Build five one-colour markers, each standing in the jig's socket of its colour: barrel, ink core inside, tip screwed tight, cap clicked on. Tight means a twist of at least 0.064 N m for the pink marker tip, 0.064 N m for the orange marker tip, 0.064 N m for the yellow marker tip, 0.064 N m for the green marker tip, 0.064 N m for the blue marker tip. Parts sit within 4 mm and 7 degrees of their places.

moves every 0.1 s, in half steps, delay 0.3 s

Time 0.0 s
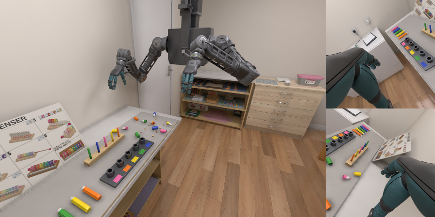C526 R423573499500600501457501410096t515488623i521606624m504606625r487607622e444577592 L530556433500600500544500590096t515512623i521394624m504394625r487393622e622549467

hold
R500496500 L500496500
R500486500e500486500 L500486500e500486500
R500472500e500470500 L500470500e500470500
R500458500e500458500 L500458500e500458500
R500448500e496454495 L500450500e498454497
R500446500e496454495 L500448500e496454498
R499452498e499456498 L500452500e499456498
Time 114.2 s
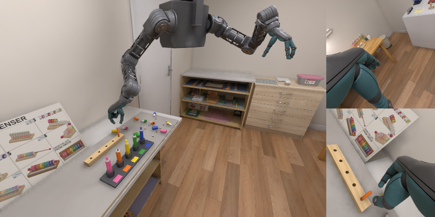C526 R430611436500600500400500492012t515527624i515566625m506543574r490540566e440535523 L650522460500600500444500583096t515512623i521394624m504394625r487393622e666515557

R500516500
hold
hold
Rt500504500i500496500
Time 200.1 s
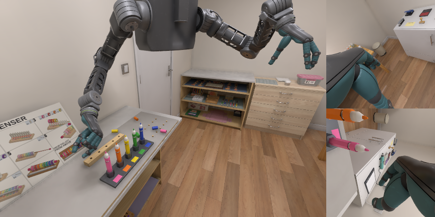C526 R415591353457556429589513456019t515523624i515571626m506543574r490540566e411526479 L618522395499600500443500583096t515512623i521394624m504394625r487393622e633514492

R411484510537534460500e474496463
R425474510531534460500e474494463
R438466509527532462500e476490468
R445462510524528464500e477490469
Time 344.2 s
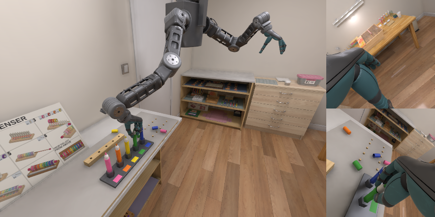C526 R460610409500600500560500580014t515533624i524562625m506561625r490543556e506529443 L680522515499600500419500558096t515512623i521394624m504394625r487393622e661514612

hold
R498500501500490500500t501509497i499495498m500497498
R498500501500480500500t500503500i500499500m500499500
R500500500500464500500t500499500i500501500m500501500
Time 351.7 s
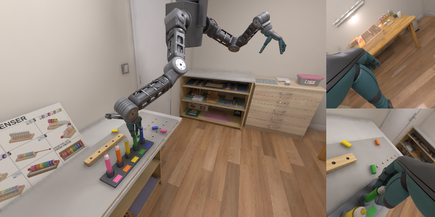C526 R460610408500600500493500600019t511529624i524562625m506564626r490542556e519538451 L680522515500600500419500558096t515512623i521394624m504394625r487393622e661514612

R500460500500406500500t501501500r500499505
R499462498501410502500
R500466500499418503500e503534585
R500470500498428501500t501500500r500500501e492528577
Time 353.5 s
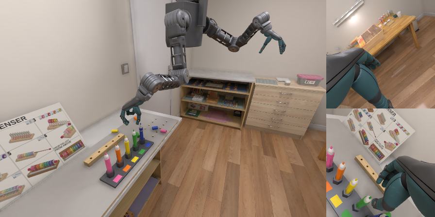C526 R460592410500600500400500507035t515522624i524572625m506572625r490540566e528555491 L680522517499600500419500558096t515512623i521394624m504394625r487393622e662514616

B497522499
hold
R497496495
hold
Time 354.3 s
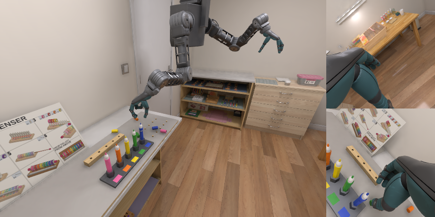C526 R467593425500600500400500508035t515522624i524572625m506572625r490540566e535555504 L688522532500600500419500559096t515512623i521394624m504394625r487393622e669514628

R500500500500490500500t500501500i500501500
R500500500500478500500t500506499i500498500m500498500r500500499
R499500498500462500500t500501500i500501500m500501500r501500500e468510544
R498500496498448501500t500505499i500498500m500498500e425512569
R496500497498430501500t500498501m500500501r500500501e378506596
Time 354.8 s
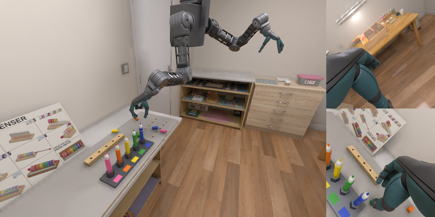C526 R467592425500600500400500503035t515522624i524572625m506572625r490540566e534556506 L688522531500600500419500558096t515512623i521394624m504394625r487393622e669514628

R499502498500416500500i500499500e349488606
R501504497499402498500e352470598
R501504497499392498500
R501502497499388498500
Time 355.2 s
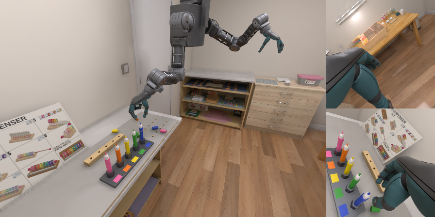C526 R467593425499600500407499463031t515525624i524570625m506571625r490540566e513557523 L688522531499600500419500558096t515512623i521394624m504394625r487393622e669514628

R500500496497388499500
R500500496497394499500
R498502496497404499500e394426497
R500502496499410498500e415434476
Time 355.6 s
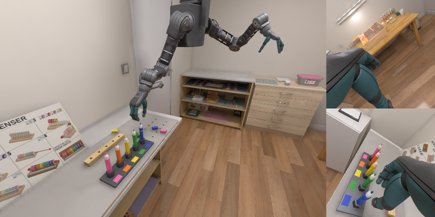C526 R467594424499600501457500410033t515523625i524571625m507571626r490540566e486546536 L688522532499600500419500558096t515512623i521394624m504394625r487393622e669514628

R500502496499408498500e429444459
R497504495499402498500
R498506496499394498500
R500506496499390498500
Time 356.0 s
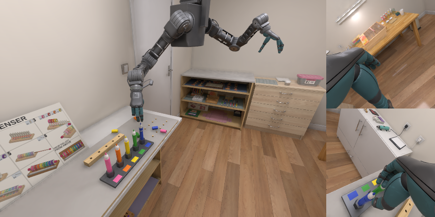C526 R467594424499600501523501403033t515523625i524571625m507571626r490540566e468532533 L688522532500600500419500558096t515512623i521394624m504394625r487393622e669514628

R500506496497394499500
R500508496497402499500
R501514497500414500500
R500522496500428500500
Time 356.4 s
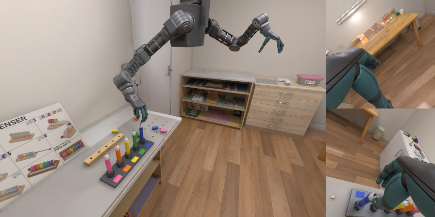C526 R467596423500600500583501444033t515523625i524571625m507571626r490540566e461526515 L688522532500600500419500558096t515512623i521394624m504394625r487393622e669514628

R499540498500454500500
R500556500500478500500
R501556502
R500540500
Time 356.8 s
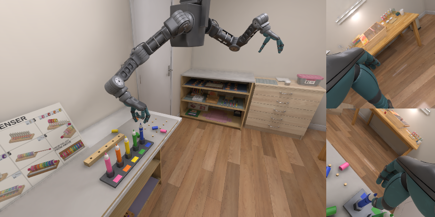C526 R467599422500600500600500498033t515523625i524571625m507571626r490540566e463524499 L688522531500600500419500558096t515512623i521394624m504394625r487393622e669514628

R499522498499500503500
R499508498
hold
hold
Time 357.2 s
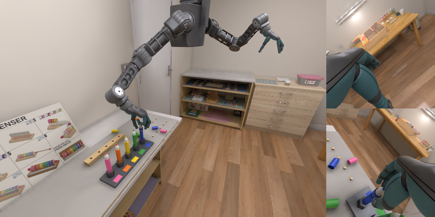C526 R467609422501600500600499503033t515523625i524571625m507571626r490540566e466526494 L688522532500600500419500558096t515512623i521394624m504394625r487393622e669514628

R500498500500502500500t500506500i500496501m500494500
R502498499500504500500
R502498499500506500500t500506500i500495500m500494500
R502500499500506500500t500506500i500493500m500494500
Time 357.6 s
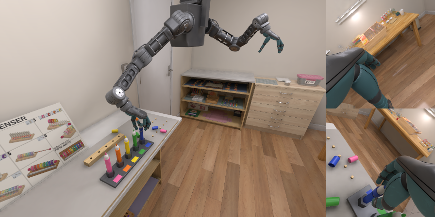C526 R467609422500600500600500503031t515524625i524570625m506570626r490540566e466526495 L688522531500600500419500558096t515512623i521394624m504394625r487393622e669514628

R500500500i500493500m500494500
R500500500500504500500t500506500i500494500m500494500
R500500500500504500500t500504499i500498499m500498499
R500500500500508500500t501510497i499496498m500497498r500500498
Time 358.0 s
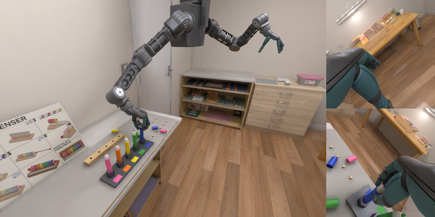C526 R467609422500600500600500500017t515531625i524563626m507562626r490540566e466526496 L688522532500600500419500558096t515512623i521394624m504394625r487393622e669514628

R500502500500522500500t501515495i499494498m499495497r500500497
R500502500500544500500t501516495i499492498m499493497
R500502500502574499500i499491498m499492497r500500497
R500502500502600499500t503515495r500500497
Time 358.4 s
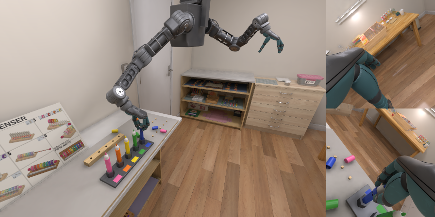C526 R467609422500600500600500492014t515532625i524562626m506561626r490540565e466527498 L688522531500600500419500558096t515512623i521394624m504394625r487393622e669514628

R500502500500610500500i498492497
R500502500499610498500r500500497e520528601
R500502500499602498500e529528584
R500502500500596500500r500501497
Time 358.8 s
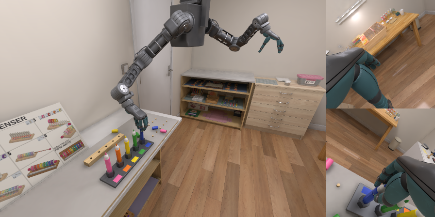C526 R467609422499600501576501435013t514533624i525561626m506561625r490540561e466532516 L688522532500600500419500558096t515512623i521394624m504394625r487393622e669514628

R500500500500592500500e558542552
R502500499500592500500
R502502499500594500500r500501498
R499500498500598500500
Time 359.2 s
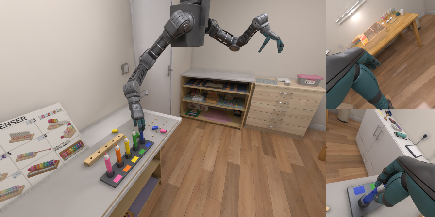C526 R467609422500600500517501401013t514533624i524561625m506561625r490541558e474538531 L688522531500600500419500558096t515512623i521394624m504394625r487393622e669514628

R499502498502604499500
R500502500502608499500r500501499e637552452
R500502500503608501500e597532443
R498502501503608501500e576518428
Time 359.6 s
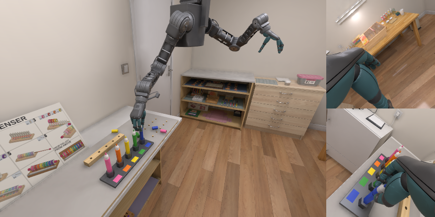C526 R467609422501600500450500413013t514533624i524561625m506561625r490542556e498552531 L688522532500600500419500558096t515512623i521394624m504394625r487393622e669514628

R498502501503614501500
R502502499504618498500
R503502501504618498500e557486378
R500500500504618500500
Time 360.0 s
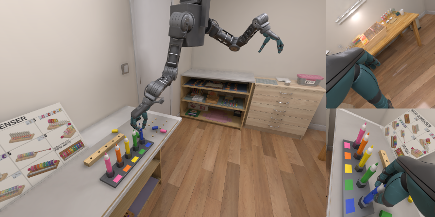C526 R466609422500600499404500472013t514533624i524561625m506560625r490543555e517557517 L688522532500600500419500558096t515512623i521394624m504394625r487393622e669514628

R501502502504620500500
R503502501504620498500
R503502501503618496500
R503500501503618496500
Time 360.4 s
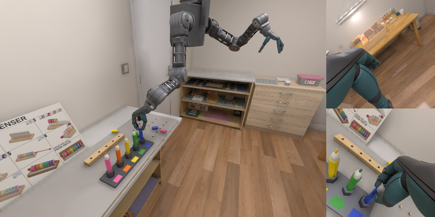C526 R466610422500600499415500553013t514533624i524561625m506560625r490543555e527552492 L688522531500600500419500558096t515512623i521394624m504394625r487393622e669514628

R503500501502618499500
R503500501502618499500
R503500501502618499500e438436436
R502500499501600497500
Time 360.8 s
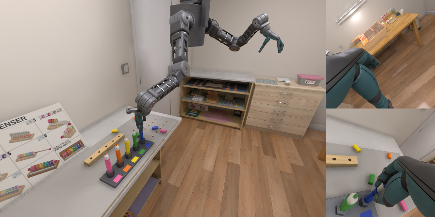C526 R467610422500600499482501598013t514533624i524561625m506560625r490543555e522540470 L688522531500600500419500558096t515512623i521394624m504394625r487393622e669514628

R502500499502556499500
hold
R501500502500502500500
hold
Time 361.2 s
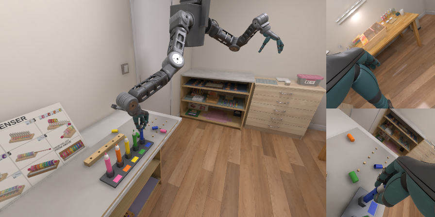C526 R467610422500600500546500589013t515533624i524561625m506560625r490543555e512530461 L688522531499600500419500558096t515512623i521394624m504394625r487393622e669514628

hold
hold
R500500500500490500500t503512497i499494498m500495498e509498496
R500500500500478500500t501504499i499498499m500498499e517498494
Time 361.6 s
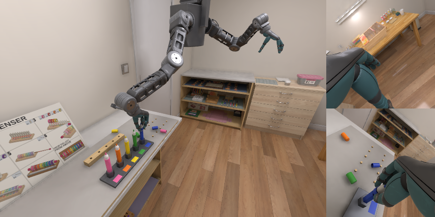C526 R467610422500600500547500588013t515533624i524561625m506560625r490543555e512530461 L688522531500600500419500558096t515512623i521394624m504394625r487393622e669514628

R500500500500464500500t500499500i500501500m500501500
R498502501498448501500t499497500i500503500m500503500
R498502501498430501500t500495500i500505500m500505500
R500500500499414503500t500492500i500508500m500509500r500498505
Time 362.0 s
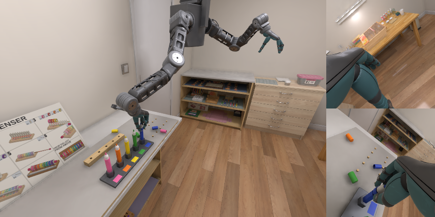C526 R467609422500600500534500594015t515531625i524562625m506561625r490543555e514530460 L688522531500600500419500558096t515512623i521394624m504394625r487393622e669514628

R500500500501402502500t500494500i500506500m500507500r500499506
R500502500500392500500t500497500i500503500r500500507
R499502498498388501500m501500500r500499506e557560590
R500500500498386501500e538560608
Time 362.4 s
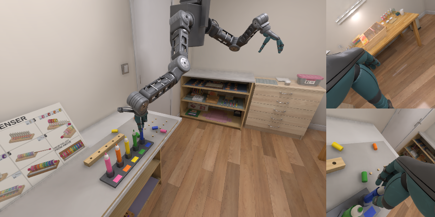C526 R467609422500600500477500597030t515524625i524569625m506569625r490541559e525539468 L688522531500600500419500558096t515512623i521394624m504394625r487393622e669514628

R500500500499386503500r500499503
R498500501501386502500
R499500498500386500500e480540620
R499500498498388501500
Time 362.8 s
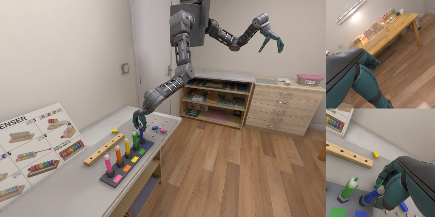C526 R467610422500600500414500551031t515523625i524570625m507569625r490540565e533551489 L688522531500600500419500558096t515512623i521394624m504394625r487393622e669514628

R497500499498396501500e440520611
R499498498497404499500e402506605
R497498499499404498500e378492598
R496502502499396498500
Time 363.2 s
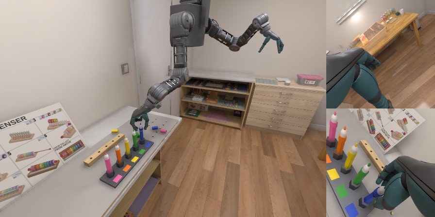C526 R467610422499600501403500476031t515523625i524570625m507569625r490540566e526557513 L688522532500600500419500558096t515512623i521394624m504394625r487393622e669514628

R500502500499392498500
R497498499497392499500
R496498497497398499500
R496500500499408498500
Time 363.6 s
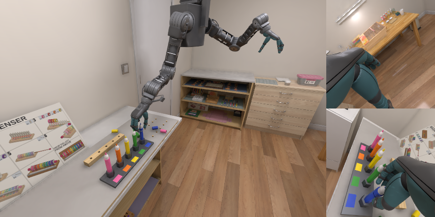C526 R467610422499600501443500418031t515523625i524570625m507569625r490540566e501553530 L688522532499600500419500558096t515512623i521394624m504394625r487393622e669514628

R496498500499416498500e389426480
R495498498499418498500e414436464
R496498497499414498500
R496498497499410498500e456464435
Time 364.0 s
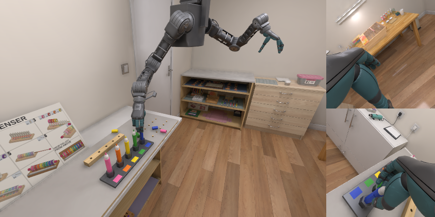C526 R467610422499600501507501400031t515523625i524570625m507569625r490540566e475539532 L688522531499600500419500558096t515512623i521394624m504394625r487393622e669514628

R498498496499400498500
R500498496499392498500
R498496496500394500500
R498496496500402500500
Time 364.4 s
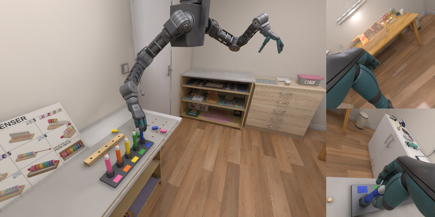C526 R467610423499600500565501424031t515523625i524570625m507569625r490540566e465531520 L688522532500600500419500558096t515512623i521394624m504394625r487393622e669514628

R499498498500414500500
R499498498498428501500
R498498501500456500500
hold
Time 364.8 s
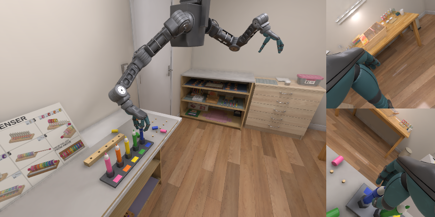C526 R467610422500600500599500484031t515523625i524570625m507569625r490540566e465527500 L688522531500600500419500558096t515512623i521394624m504394625r487393622e669514628

hold
hold
R500500500500502500500t500506500i500495500m500495500
R500502500500504500500
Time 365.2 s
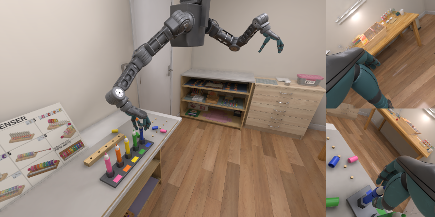C526 R467609422500600500600500504031t515523625i524570625m507569625r490540566e466525494 L688522532500600500419500558096t515512623i521394624m504394625r487393622e669514628

R500502500500506500500t500506500i500495500m500495500
R500500500500508500500t500506500i500495500m500495500
Rt500506500i500495500m500495500
R500500500500508500500t500506500i500495500m500494500
R502500499500524500500t500503499i499499500m500498499
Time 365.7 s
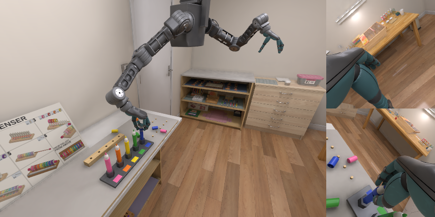C526 R467610422500600500600500500020t515530625i524565625m507564625r490540566e466526495 L688522532500600500419500558096t515512623i521394624m504394625r487393622e669514628

R500502500500546500500t501508497i499497499m499497498r500500499
R498502501500576500500t502514495i499495498m499495497r500500497
R500502500500600500500t502517495i499493498m499493497
R501500502502608499500r500500497
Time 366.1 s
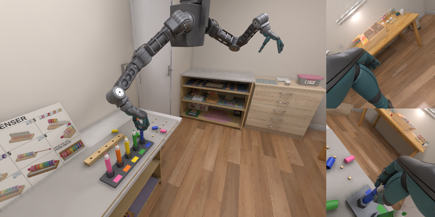C526 R467609422500600500599500488016t514531625i524562626m507562626r490540566e465527500 L688522531500600500419500558096t515512623i521394624m504394625r487393622e669514628

R500500500502606499500i499493498m500492497r500500497
R499500498500598500500t502515495e518520580
R502500499500592500500r500500497
R502500499499588498500e549540552
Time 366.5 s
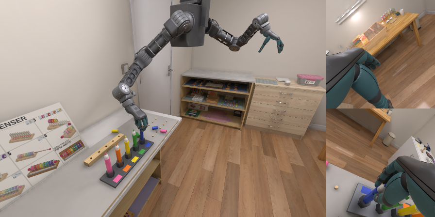C526 R467610422500600501570501428013t515533625i524562626m506561625r490540562e465531521 L688522532500600500419500558096t515512623i521394624m504394625r487393622e669514628

R501500497499588498500r500501497
R501500497500590500500
R499500498500594500500
R500500500502602499500r500501498
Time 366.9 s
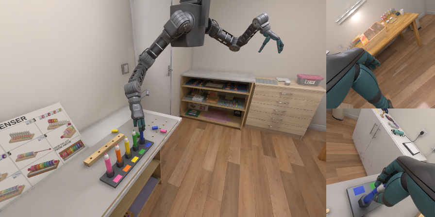C526 R467610422500600500512500401013t515533624i524561626m506561625r490541559e475539532 L688522531500600500419500558096t515512623i521394624m504394625r487393622e669514628

R500502500502606499500
R500502500503610501500e633546439
R498502501504612500500
R498502501504616500500e597514402
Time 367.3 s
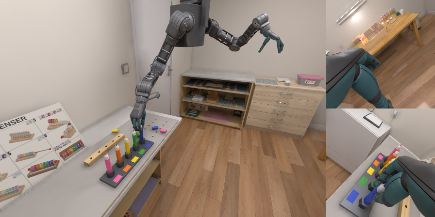C526 R467609422501600499447500415013t515533624i524561626m506561625r490542557e501553530 L688522532500600500419500558096t515512623i521394624m504394625r487393622e669514628

R501502502504618500500
R503500501503620501500
R503500501502620499500
R502500499504618498500e518462372
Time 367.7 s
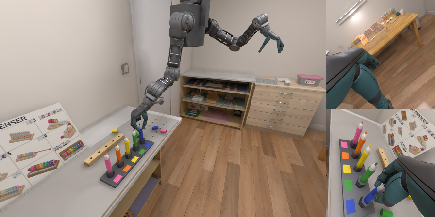C526 R467610422501600499402500478013t515533624i524561626m506561625r490542556e522557512 L688522532500600500419500558096t515512623i521394624m504394625r487393622e669514628

R502500499504618498500
R503500501504618498500
R503500501503620496500
R503500501503620496500
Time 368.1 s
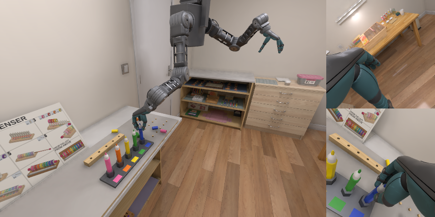C526 R467610422500600499418501557013t515533624i524561626m506561625r490542556e528550487 L688522532500600500419500558096t515512623i521394624m504394625r487393622e669514628

R502500499503618496500
R503500501502618499500
R504498498502606499500t502514495i498492497r500501500e444444453
R504500498502566499500
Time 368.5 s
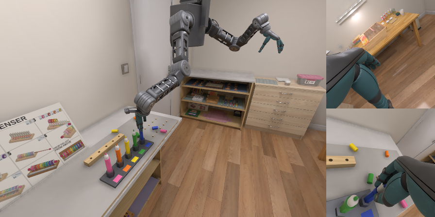C526 R467610423500600499488501599013t515533624i524561626m506561625r490542556e520537466 L688522531500600500419500558096t515512623i521394624m504394625r487393622e669514628

hold
R499500503500504500500
hold
hold
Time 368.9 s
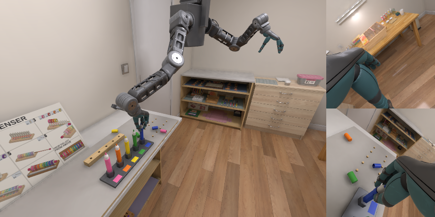C526 R468610422500600500547500588013t515532624i524561625m506561625r490543556e512529460 L688522531499600500419500558096t515512623i521394624m504394625r487393622e669514628

R500500500500490500500t501511497i499496499m500496498e509498496
R500500500500478500500t500503500i500499500m500499500e518498496
R502500499500462500500t500499500i500501500m500501500
R498500501500448500500t500497500i500503500m500503500
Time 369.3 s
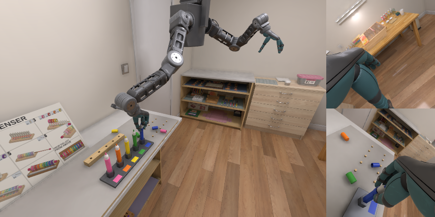C526 R467610422500600500547500588013t515532624i524560625m506561625r490543556e512529460 L688522532500600500419500558096t515512623i521394624m504394625r487393622e669514628

R498500501498430501500t500495500i500505500m500506500
R498500501498414501500t500492500i500508500m500509500r500498504
R500502500498400501500t500495500i500506500m500506500r500497506
R500502500499392503500i500503500r500498507e568558572
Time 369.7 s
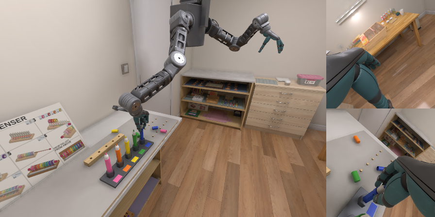C526 R467610422501600500519500598019t515529625i524563625m506563625r490543556e519533462 L688522531500600500419500558096t515512623i521394624m504394625r487393622e669514628

R500500500499388503500r500499506
R502500499500386500500r500500504e539562605
R497500499500386500500
R497500499498386501500r500500501
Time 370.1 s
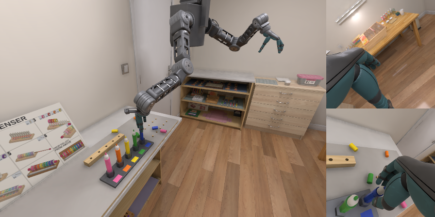C526 R467610422500600500450500586031t515524625i524570625m506570625r490540562e532544476 L688522531500600500419500558096t515512623i521394624m504394625r487393622e669514628

R500500500498386501500e485540622
R500502500498386501500
R497502499498388501500
R499500498498388501500
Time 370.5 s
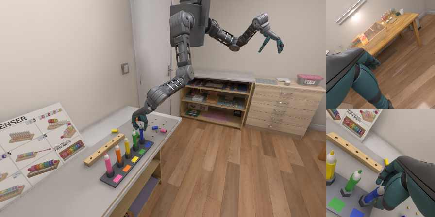C526 R467610422500600500403500523031t515524625i524569625m506570625r490540566e534555500 L688522531500600500419500558096t515512623i521394624m504394625r487393622e669514628

R497498499498386501500e396500598
R497500499497386499500
R496500500499390498500
R497498499499394498500
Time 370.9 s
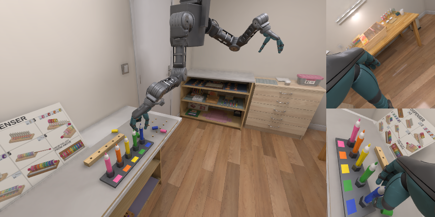C526 R467610422499600501416500446031t515524625i524569625m506570625r490540566e520557522 L688522532499600500419500558096t515512623i521394624m504394625r487393622e669514628

R497498499499398498500
R497500499499400498500
R497500499498402496500e382432472
R496498500498400496500
